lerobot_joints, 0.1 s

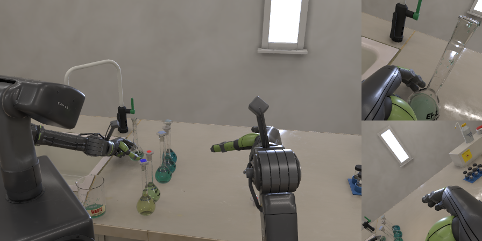R joints 61 32 -5 117 -98 86 -99, 435 -109 1281, -6 94 -34, 100 7 2, 96, tips 15 -12 123, 21 106 124, 4 106 125, -13 107 122, -28 104 102. L joints 64 89 -88 96 15 -32 153, 519 575 927, 76 -22 -61, -28 -96 0, 72, tips 15 -4 125, 24 -90 126, 7 -92 126, -10 -42 57, -22 -41 52. Torso joints 408. Camera -63 -669 1641, 50 78 -39, 84 -54 -1
{"right_j1.pos": 61.2, "right_j2.pos": 32.0, "right_j3.pos": -4.7, "right_j4.pos": 117.1, "right_j5.pos": -98.3, "right_j6.pos": 86.0, "right_j7.pos": -99.1, "right_grip.pos": 100, "right_thumb_x.pos": 14.9, "right_thumb_y.pos": -12.0, "right_thumb_z.pos": 123.1, "right_index_x.pos": 21.1, "right_index_y.pos": 105.6, "right_index_z.pos": 124.2, "right_middle_x.pos": 3.9, "right_middle_y.pos": 106.3, "right_middle_z.pos": 125.3, "right_ring_x.pos": -12.6, "right_ring_y.pos": 106.7, "right_ring_z.pos": 121.6, "right_little_x.pos": -28.2, "right_little_y.pos": 104.3, "right_little_z.pos": 102.2, "left_j1.pos": 64.0, "left_j2.pos": 88.9, "left_j3.pos": -87.9, "left_j4.pos": 96.1, "left_j5.pos": 14.5, "left_j6.pos": -31.9, "left_j7.pos": 153.4, "left_grip.pos": 75, "left_thumb_x.pos": 15.5, "left_thumb_y.pos": -3.7, "left_thumb_z.pos": 124.6, "left_index_x.pos": 24.2, "left_index_y.pos": -90.2, "left_index_z.pos": 125.7, "left_middle_x.pos": 6.7, "left_middle_y.pos": -91.8, "left_middle_z.pos": 125.8, "left_ring_x.pos": -9.6, "left_ring_y.pos": -41.7, "left_ring_z.pos": 57.4, "left_little_x.pos": -22.2, "left_little_y.pos": -40.8, "left_little_z.pos": 52.1, "t1.pos": 408.0}

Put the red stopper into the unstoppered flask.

{"right_j1.pos": 61.2, "right_j2.pos": 32.1, "right_j3.pos": -4.7, "right_j4.pos": 117.1, "right_j5.pos": -98.3, "right_j6.pos": 86.0, "right_j7.pos": -99.1, "right_grip.pos": 100, "right_thumb_x.pos": 14.9, "right_thumb_y.pos": -12.0, "right_thumb_z.pos": 123.1, "right_index_x.pos": 21.1, "right_index_y.pos": 105.6, "right_index_z.pos": 124.2, "right_middle_x.pos": 3.9, "right_middle_y.pos": 106.3, "right_middle_z.pos": 125.3, "right_ring_x.pos": -12.6, "right_ring_y.pos": 106.7, "right_ring_z.pos": 121.6, "right_little_x.pos": -28.2, "right_little_y.pos": 104.3, "right_little_z.pos": 102.2, "left_j1.pos": 64.1, "left_j2.pos": 88.9, "left_j3.pos": -87.9, "left_j4.pos": 96.1, "left_j5.pos": 14.5, "left_j6.pos": -32.0, "left_j7.pos": 153.4, "left_grip.pos": 80, "left_thumb_x.pos": 15.0, "left_thumb_y.pos": -0.8, "left_thumb_z.pos": 124.5, "left_index_x.pos": 24.1, "left_index_y.pos": -92.6, "left_index_z.pos": 125.6, "left_middle_x.pos": 6.7, "left_middle_y.pos": -92.8, "left_middle_z.pos": 125.6, "left_ring_x.pos": -9.7, "left_ring_y.pos": -40.8, "left_ring_z.pos": 62.1, "left_little_x.pos": -21.2, "left_little_y.pos": -39.8, "left_little_z.pos": 58.1, "t1.pos": 408.0}
